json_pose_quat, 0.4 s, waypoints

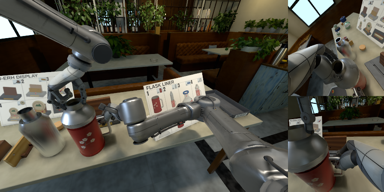R 534 76 142, 7 64 -77, 100 -10 0, 0, tips 19 53 132, 26 58 137, 6 44 130, -11 46 60. L 524 152 274, -1 0 -100, 16 -99 0, 47, tips 13 -18 134, 26 -82 135, 7 -81 135, -11 -47 60. Base. Camera 142 -23 520, 81 -21 -55, -25 -97 0
{"right": {"position": [0.534, 0.076, 0.142], "rotation": [0.228, -0.696, -0.631, -0.254], "gripper": 0.000, "thumb": [0.019, 0.053, 0.132], "index": [0.026, 0.058, 0.137], "middle": [0.006, 0.044, 0.130], "ring": [-0.011, 0.046, 0.060]}, "left": {"position": [0.524, 0.152, 0.274], "rotation": [0.001, 0.997, 0.079, -0.003], "gripper": 0.047, "thumb": [0.013, -0.018, 0.134], "index": [0.026, -0.082, 0.135], "middle": [0.007, -0.081, 0.135], "ring": [-0.011, -0.047, 0.060]}, "base": [0.000, 0.000, 0.000]}

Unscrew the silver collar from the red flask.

{"right": {"position": [0.534, 0.075, 0.143], "rotation": [0.228, -0.697, -0.631, -0.253], "thumb": [0.022, 0.058, 0.129], "index": [0.025, 0.053, 0.135], "middle": [0.006, 0.042, 0.129], "ring": [-0.011, 0.046, 0.061]}, "left": {"position": [0.525, 0.152, 0.279], "gripper": 0.033, "thumb": [0.014, -0.051, 0.125], "index": [0.024, -0.065, 0.132], "middle": [0.006, -0.065, 0.130], "ring": [-0.011, -0.046, 0.061]}}
